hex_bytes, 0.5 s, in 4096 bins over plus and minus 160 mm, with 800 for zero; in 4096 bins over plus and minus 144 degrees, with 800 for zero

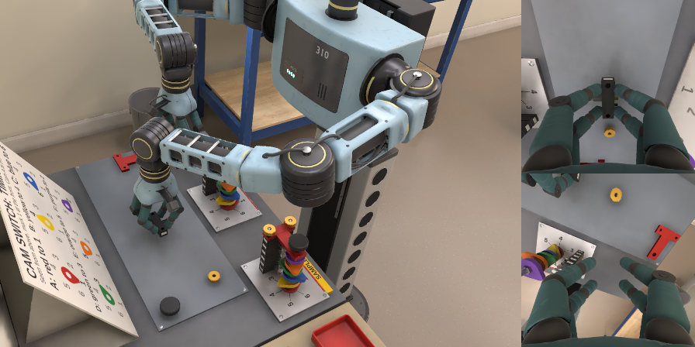R -126 739 960, 1 100 -1, -82 1 57, 31, tips 19 -24 131, 19 24 131, -19 24 131, -19 -24 131. L -149 833 782, 0 100 0, -84 0 -54, 13, tips 18 15 131, 19 -15 131, -19 -15 131, -19 15 131. Camera 887, 6 65 75, 100 -9 0

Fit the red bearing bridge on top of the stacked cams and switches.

7B0CAFAE78018035EBB8F8008008008008008008008008008008008006994A24388008019EEFFF800800800800800800800800800800800800
